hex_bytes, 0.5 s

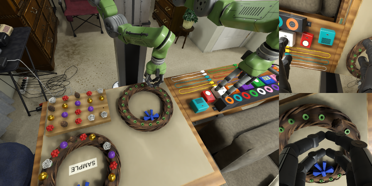R 103 510 442, 0 100 0, 100 0 4, 0, tips 18 -7 146, 18 7 146, -18 7 146, -18 -7 146. L 408 371 325, 0 100 0, -88 0 -48, 126, tips 18 74 147, 18 -74 147, -18 -74 147, -18 74 147. Base. Camera 627, 5 81 59, 100 -6 0

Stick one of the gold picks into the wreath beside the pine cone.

6AC26C7F77F97E58C5E148007BE80C80085081380084E80D8007BF80C7F48087F8800800800000800800800800800800800800800800800800800800800
